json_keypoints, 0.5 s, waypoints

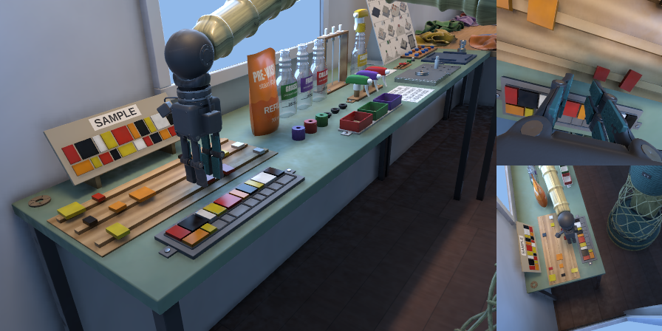R 758 -148 59, 0 0 -100, -62 -79 0, 32. Camera 607 585 414, 8 -90 -43, -100 -5 -7
{"arm": {"points": [758.1, -148.1, 178.9, 773.8, -127.3, 59.0, 741.9, -168.0, 58.9]}}

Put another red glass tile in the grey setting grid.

{"arm": {"points": [765.3, -195.8, 166.0, 781.8, -176.1, 46.0, 748.9, -216.0, 46.1]}}
